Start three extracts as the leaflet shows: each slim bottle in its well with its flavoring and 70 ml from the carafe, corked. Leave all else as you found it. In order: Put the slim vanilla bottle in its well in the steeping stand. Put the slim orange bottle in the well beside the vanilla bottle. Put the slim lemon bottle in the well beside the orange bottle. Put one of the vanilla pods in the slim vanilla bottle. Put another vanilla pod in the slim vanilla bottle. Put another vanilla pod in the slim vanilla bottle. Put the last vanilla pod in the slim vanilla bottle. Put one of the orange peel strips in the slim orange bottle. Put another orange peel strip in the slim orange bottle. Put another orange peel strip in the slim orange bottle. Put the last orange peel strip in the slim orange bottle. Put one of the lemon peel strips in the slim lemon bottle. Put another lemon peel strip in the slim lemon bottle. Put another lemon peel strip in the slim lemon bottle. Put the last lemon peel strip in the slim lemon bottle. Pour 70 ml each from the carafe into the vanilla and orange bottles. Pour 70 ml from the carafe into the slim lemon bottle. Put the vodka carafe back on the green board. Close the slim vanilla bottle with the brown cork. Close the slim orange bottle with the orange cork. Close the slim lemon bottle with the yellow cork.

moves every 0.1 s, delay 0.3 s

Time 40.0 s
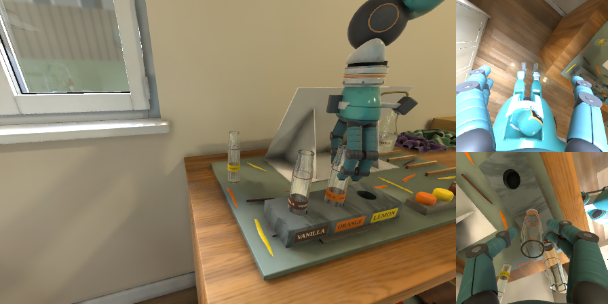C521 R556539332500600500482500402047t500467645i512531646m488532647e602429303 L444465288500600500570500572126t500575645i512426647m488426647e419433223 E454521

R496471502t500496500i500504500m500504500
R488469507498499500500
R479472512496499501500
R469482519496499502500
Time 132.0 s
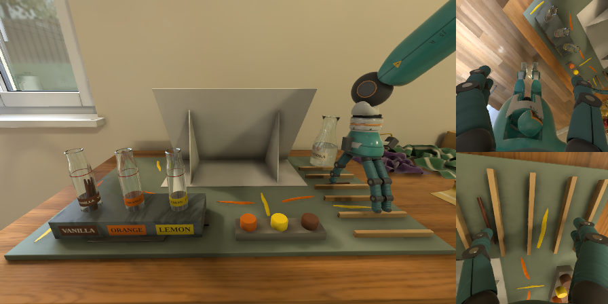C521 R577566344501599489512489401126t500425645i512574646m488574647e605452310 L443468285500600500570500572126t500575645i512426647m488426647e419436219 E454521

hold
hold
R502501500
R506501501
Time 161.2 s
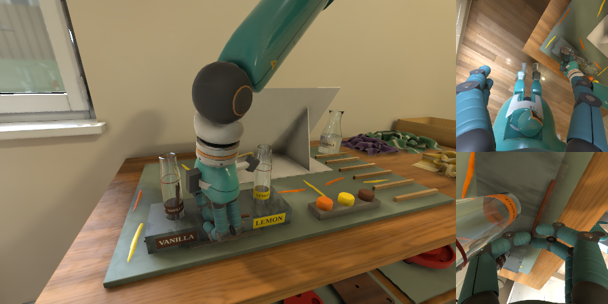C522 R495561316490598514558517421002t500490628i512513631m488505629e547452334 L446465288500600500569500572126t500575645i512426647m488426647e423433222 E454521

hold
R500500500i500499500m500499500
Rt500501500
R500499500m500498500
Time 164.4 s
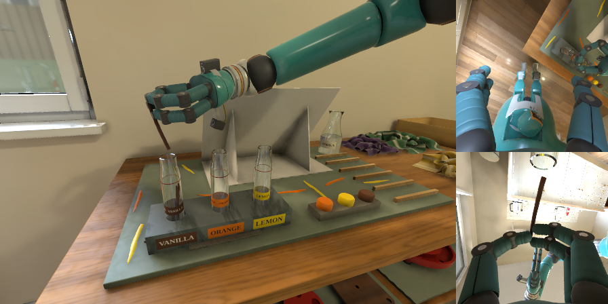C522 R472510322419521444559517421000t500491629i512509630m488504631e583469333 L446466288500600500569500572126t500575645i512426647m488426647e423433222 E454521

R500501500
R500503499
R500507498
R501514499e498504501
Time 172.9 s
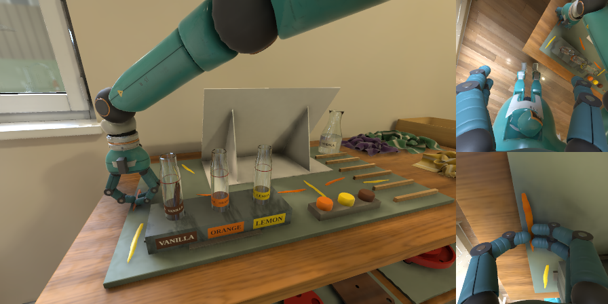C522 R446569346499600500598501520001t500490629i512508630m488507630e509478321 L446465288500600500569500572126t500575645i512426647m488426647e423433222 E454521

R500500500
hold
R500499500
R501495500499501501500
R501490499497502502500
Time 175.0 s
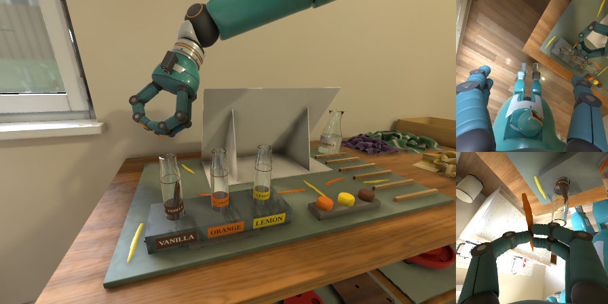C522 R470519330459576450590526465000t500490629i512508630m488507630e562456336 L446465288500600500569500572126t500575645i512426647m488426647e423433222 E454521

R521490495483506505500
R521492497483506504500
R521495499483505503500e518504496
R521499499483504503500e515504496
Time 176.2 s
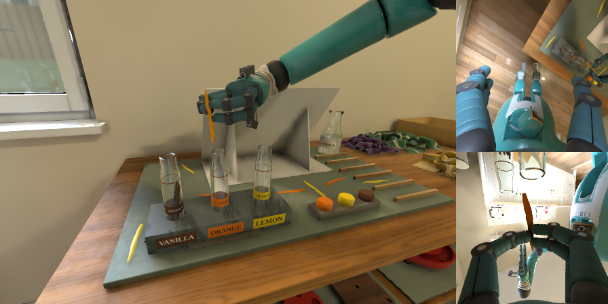C522 R495513326437523426576502435000t500490629i512507630m488507630e586464331 L446466288500600500569500572126t500575645i512426647m488426647e423433222 E454521

hold
hold
R500503500
R501506500
R501510500
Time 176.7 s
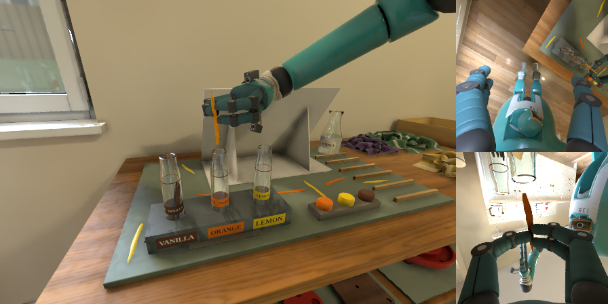C522 R496514326437521426576500435000t500490629i512507630m488507630e586464331 L446466288500600500569500572126t500575645i512426647m488426647e423433222 E454521

R501514500
R501517501
R500517501
R500513501
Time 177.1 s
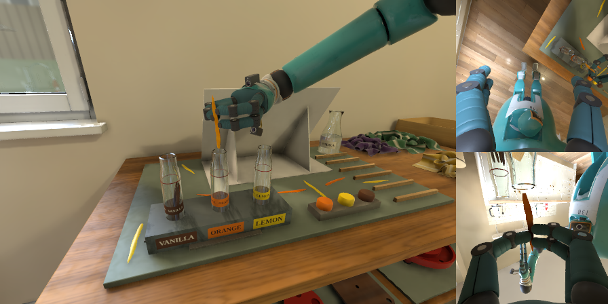C522 R497517326437521426576500435000t500490629i512507630m488507630e585467332 L446466288500600500569500572126t500575645i512426647m488426647e423433222 E454521

R500508501m500499500
R500504501t500501500i500499500
Rt500499500i500501500m500501500
Rt500497500i500502500m500502500
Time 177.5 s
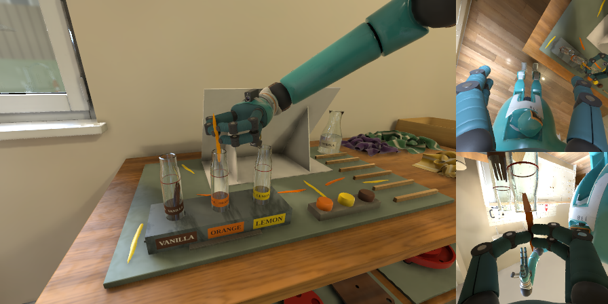C522 R497523326437521425576500435000t500490629i512507630m488507630e584470333 L446466288500600500569500572126t500575645i512426647m488426647e423433222 E454521

Rt500496500i500504500m500504500
Rt500495500i500505500m500505500
Rt500490501i500509500m500510500
Rt500490501
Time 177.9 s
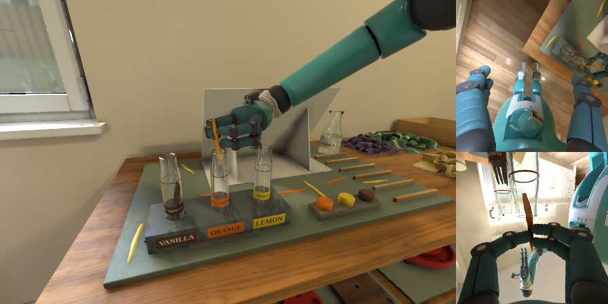C522 R497524326437521426576500435002t500488629i512509630m488508630e583470333 L446466288500600500569500572126t500575645i512426647m488426647e423433222 E454521

Rt500493500
Rt500500499
hold
Rt500503500
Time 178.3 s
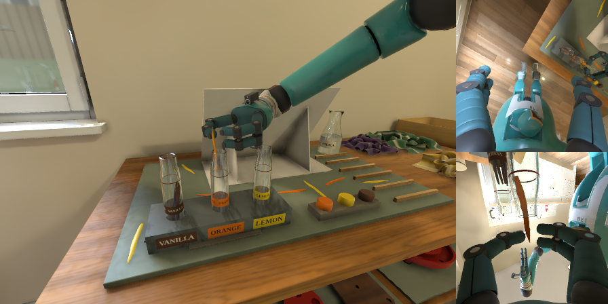C522 R497524326437521426576500435022t500478630i512517630m488517630e583470333 L446466288500600500569500572126t500575645i512426647m488426647e423433222 E454521

hold
hold
R505498500501500499500
R512497500502501497500
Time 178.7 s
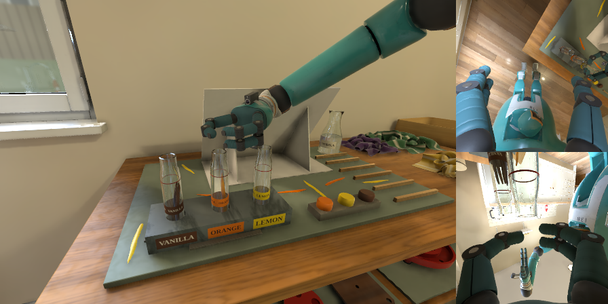C522 R497524326437521426576500435021t500480629i512518630m488518630e583470333 L446466288500600500569500572126t500575645i512426647m488426647e423433222 E454521

R523496499505501494500
R533497497507501491500
R542499496508502489500
R549502496509502488500
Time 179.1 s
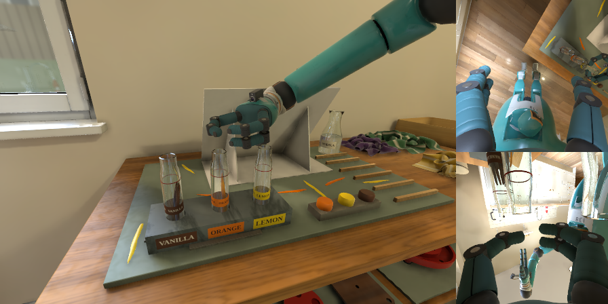C522 R502523326437527427576499434020t500481629i512518630m488518630e588466331 L446466288500600500569500572126t500575645i512426647m488426647e423433222 E454521

R550505496510502488500
R550508497510502487500
R550511499510502487500
R549512502510502487500
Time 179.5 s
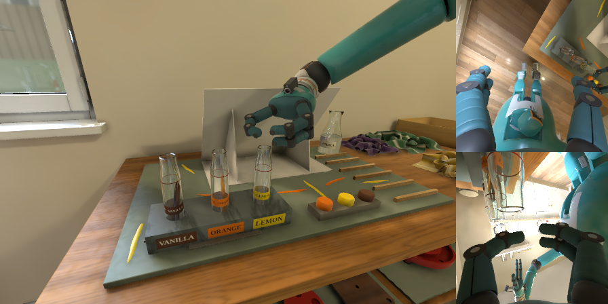C522 R523524325441547434572495431020t500481629i512518630m488518630e602455321 L446466288500600500569500572126t500575645i512426647m488426647e423433222 E454521

R548514506510503486500
R546515510510503486500
R543516514510503486500
R540517518511504486500e508495488
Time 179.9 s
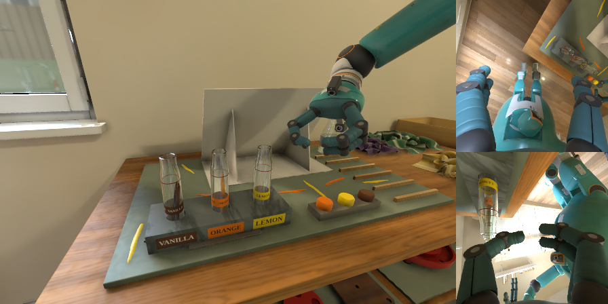C522 R544529326450567445568492427020t500481629i512518630m488518630e612447311 L446466288500600500569500572126t500575645i512426647m488426647e423433222 E454521

R538518523511504486500
R534518528511504486500
R531518532511505486500
R527518535512505487500
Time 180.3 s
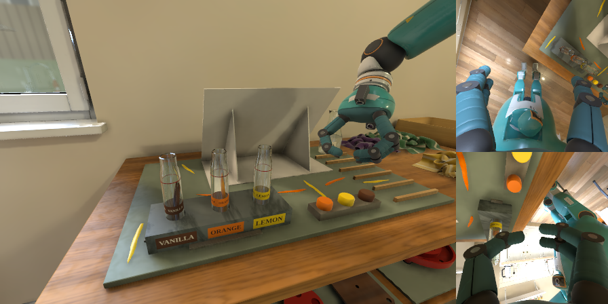C522 R563537334462583460562490422020t500481629i512518630m488518630e615444306 L446466288500600500569500572126t500575645i512426647m488426647e423433222 E454521

R524518538512505487500
R522519540512505487500
R519520542512505487500
R516520541512505488500
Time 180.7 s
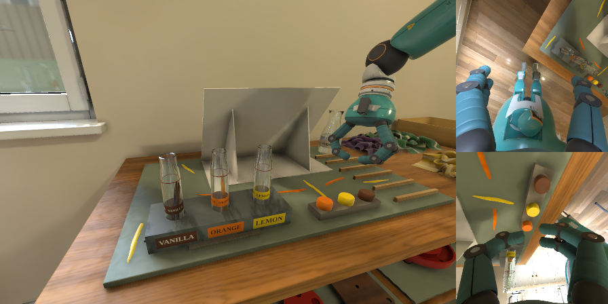C522 R576545349478595477554492416020t500481629i512518630m488518630e613445308 L446465288500600500569500572126t500575645i512426647m488426647e423433222 E454521

R512520537511505490500
R509520531509504492500
R506516520506502495500
R504511511503501497500
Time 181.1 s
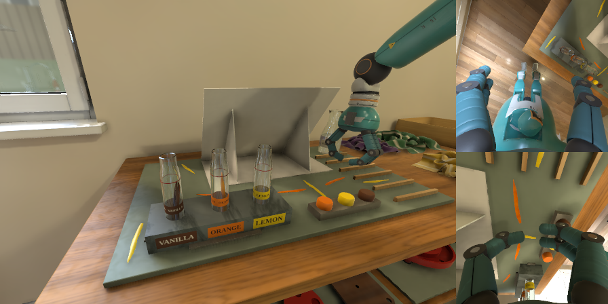C522 R584554367494600494547498412020t500481629i512518630m488518630e609451315 L446465288500600500569500572126t500575645i512426647m488426647e423433222 E454521

R502506505502501498500
hold
hold
hold
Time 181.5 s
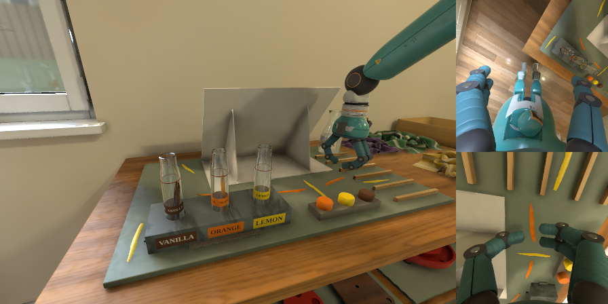C522 R586559373499600500544500410020t500481629i512518630m488518630e606454318 L446465288500600500569500572126t500575645i512426647m488426647e423433222 E454521

R500504500
R500509500
R501516499
R501521500500501500500
R501521500
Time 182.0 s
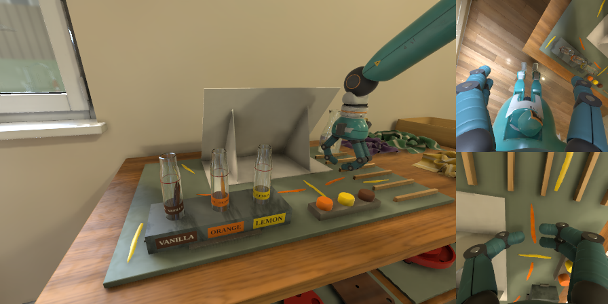C522 R586560373499600500544500410020t500481629i512518630m488518630e606455319 L446465288500600500569500572126t500575645i512426647m488426647e423433222 E454521

R500518500
R500513499
R500507499
R500503500
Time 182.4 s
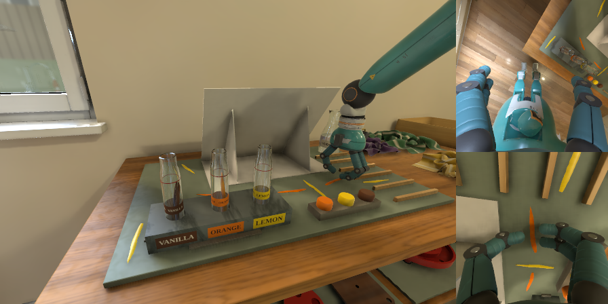C522 R586568373500600500544500410020t500481629i512518630m488518630e604460321 L446465288500600500569500572126t500575645i512426647m488426647e423433222 E454521

hold
Ri500501501
Rt500499501m500500501
Rt500503501i500497501m500497501
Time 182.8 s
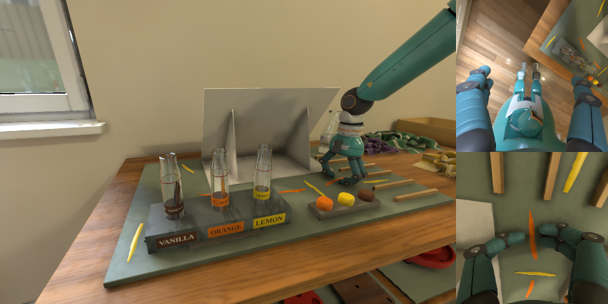C522 R586571373500600500544501410020t500481629i512518630m488518630e604461322 L446465288500600500569500572126t500575645i512426647m488426647e423433222 E454521

Rt500504501i500496501m500496501
Ri500495500m500495500
Rt500504500i500495500m500495500
Ri500495500m500495500
Rt500503500i500496500m500495500
Rt500503500i500496500m500495500
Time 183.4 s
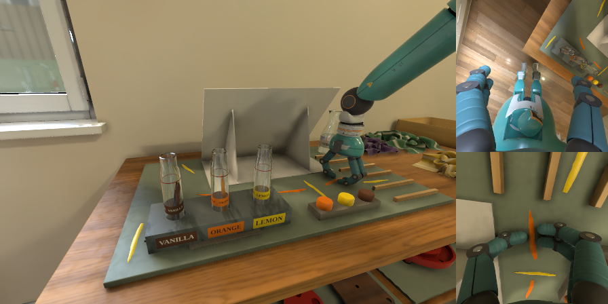C522 R586571373500600500544501410012t500485629i512514630m488514630e604461322 L446465288500600500569500572126t500575645i512426647m488426647e423433222 E454521

Rt500503501i500496501m500495501
Rt500503501i500496501m500496501
Rt500499501i500496501m500499501
Rt500501499i500499499m500499499
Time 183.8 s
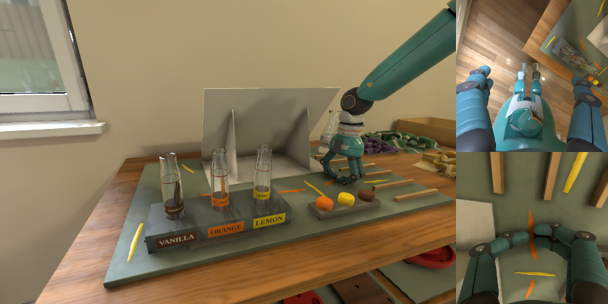C522 R586571373500600500544501410003t500488629i512509630m488508630e604461322 L446465288500600500569500572126t500575645i512426647m488426647e423433222 E454521

Rt500502498i500499498m500498498
Rt500503498
R500499500t500503499i500498499
R500495500
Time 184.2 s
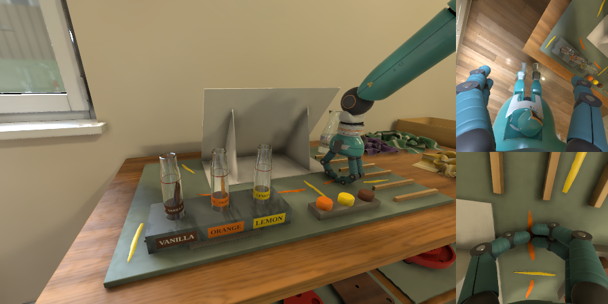C522 R586571373500600500544500410001t500489629i512507630m488507630e604461322 L446465288500600500569500572126t500575645i512426647m488426647e423433222 E454521

R500489501
R500487500
R500491500
hold
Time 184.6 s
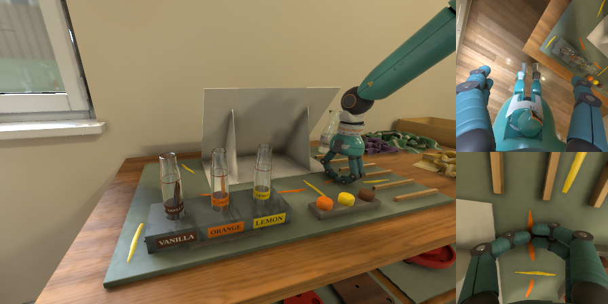C522 R586569373500600500544500410001t500489629i512508630m488507630e604459321 L446465288500600500569500572126t500575645i512426647m488426647e423433222 E454521

hold
R500500500
R500499499500500499500
R498495499501499498500
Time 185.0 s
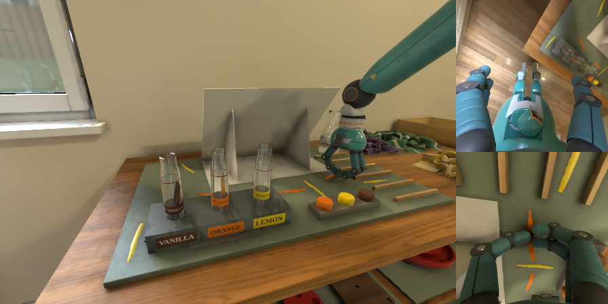C522 R586566373499600500544500410001t500489629i512508630m488507630e605458320 L446465288500600500569500572126t500575645i512426647m488426647e423433222 E454521

R494489498503498497500
R486480495505497494500
R479472493508496491500
R470466491509494488500
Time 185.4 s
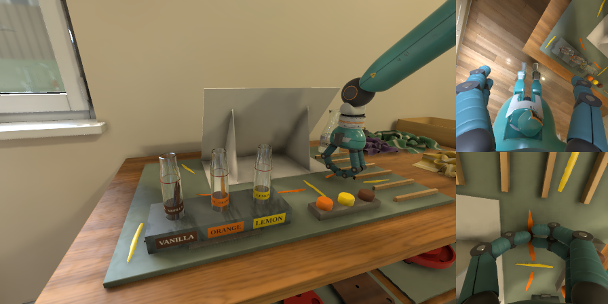C522 R585564373502600502545501411001t500489629i512508630m488507630e605456320 L446465288500600500569500572126t500575645i512426647m488426647e423433222 E454521

R464463488510493486500
R461464488510493486500
R459465487510493486500
R458466486509492486500
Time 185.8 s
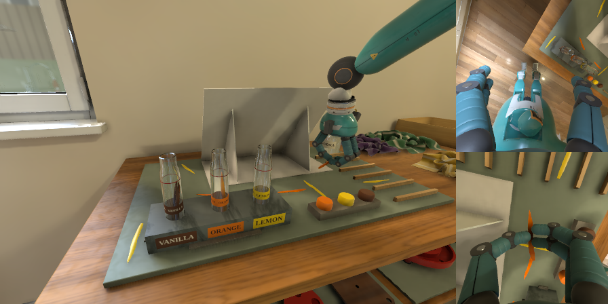C522 R573550369517597515553504415001t500489629i512507630m488507630e607451317 L446465288500600500569500572126t500575645i512426647m488426647e423433222 E454521

R457466485509492486500e475507518
R458468485508491487500
R457468484508491488500
R457472482508491488500
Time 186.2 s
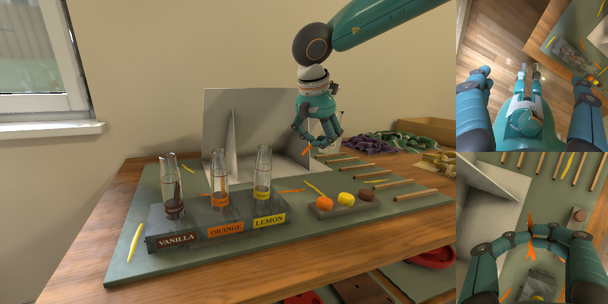C522 R555535363534589532563504423000t500489629i512507630m488507630e600453322 L446465288500600500569500572126t500575645i512426647m488426647e423432222 E454521

R456471482510490489500
R457472481511490491500e452502517
R458475479512491492500e446492513
R458479478513491492500e438481507
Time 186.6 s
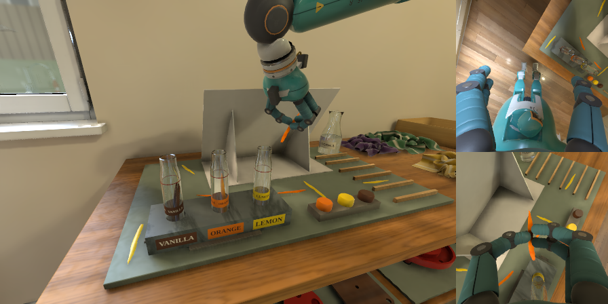C521 R535521356542577549574502433000t500490629i512507630m488507630e582457332 L445466289500600500569500572126t500575645i512426647m488426647e421432223 E454521

R460482478514491492500e432469498
R464490477515492492500e426466490
R466496477516493492500e422471483
R469500478515495491500e422479475
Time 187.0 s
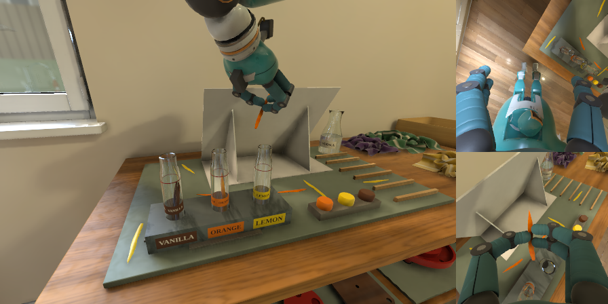C522 R518511347542560568583505445000t500490629i512507630m488507630e558449334 L446465288500600500569500572126t500575645i512426647m488426647e423432222 E454521

R474504478514496490500e426488469
R479507480513497490500e434497467
R483508483510497490500e447504470
R488506488507498493500e464505477
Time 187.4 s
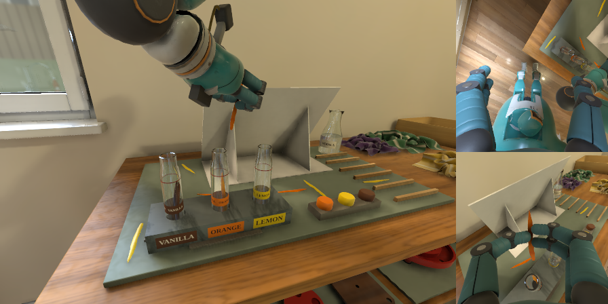C522 R505510338542536583588505454000t500490629i512507630m488507630e524439324 L446465288500600500569500572126t500575645i512426647m488426647e423432222 E454521

R493504493504499496500e480504486
R497502497e491502493
hold
hold
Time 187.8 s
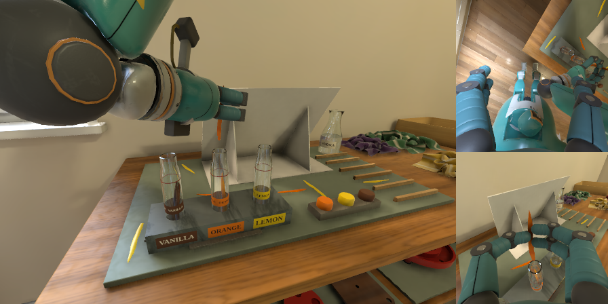C522 R499512333542520588590500457000t500490629i512507630m488507630e507441314 L446465288500600500569500572126t500575645i512426647m488426647e423432222 E454521

hold
R501503499
R502506499e494500494
R502512500e489500490
R501515499e486503488
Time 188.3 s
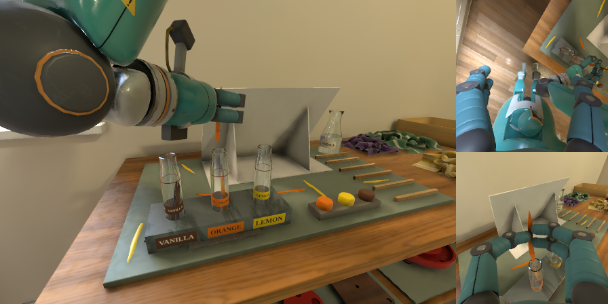C522 R499512332542521588590500457000t500490629i512507630m488507630e507441313 L446465288500600500569500572126t500575645i512426647m488426647e423433222 E454521

R501518498e485507488
R500517499e488510492
R500514499
R500510499i500498499m500497499
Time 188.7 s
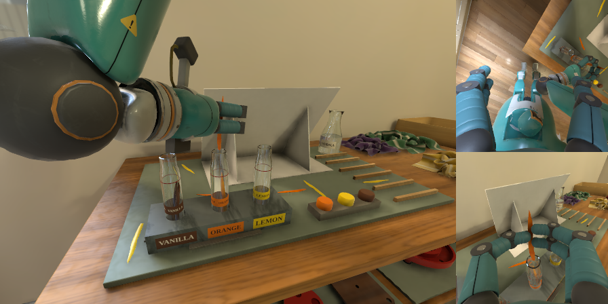C522 R500518332542521588590500457000t500490629i512507630m488507630e501443308 L446466288500600500569500572126t500575645i512426647m488426647e423433222 E454521

Rt500500499i500501500m500501500
Rt500495500i500507501m500507501
R500500500t500491501i500511501m500512501
Rt500491501
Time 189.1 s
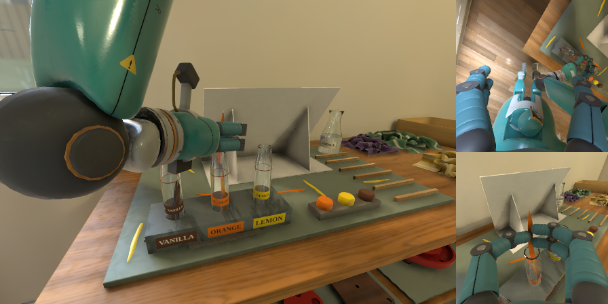C522 R500523332542521588590500457000t500490629i512507630m488506630e499446308 L446465288500600500569500572126t500575645i512426647m488426647e423432222 E454521

Ri500506500
Rt500498500
hold
hold
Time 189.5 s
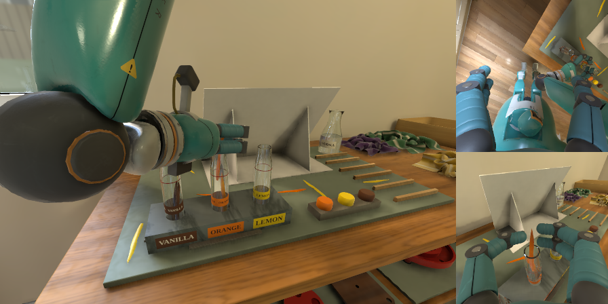C522 R500523332542521588590500457019t500481630i512517631m488517631e499446308 L446465288500600500569500572126t500575645i512426647m488426647e423433222 E454521

hold
R499498500499501501500
R499495500498502503500
R499491503497503507500
R500490507495504510500
